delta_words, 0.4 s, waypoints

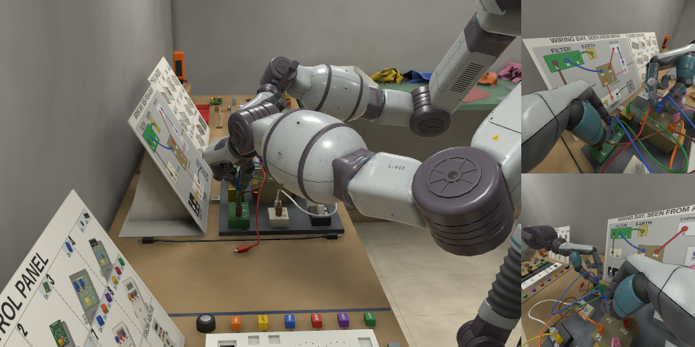R 5 439 1401, 27 71 -65, -92 -1 -39, 0, tips 22 45 153, 24 72 156, 9 55 82. L -52 474 1276, 23 85 48, 88 3 -47, 0, tips 22 -45 152, 24 -72 154, 9 -56 78. Base. Camera 582, 0 34 94, 100 0 0

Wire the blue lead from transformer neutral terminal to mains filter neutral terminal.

R down 27 away 5 tipaway 0t500510497i502485495m500501497 L left 2 down 30 away 2 ccw 1 tipleft 1 open 1t502487496i503513496m500500500 B500500500
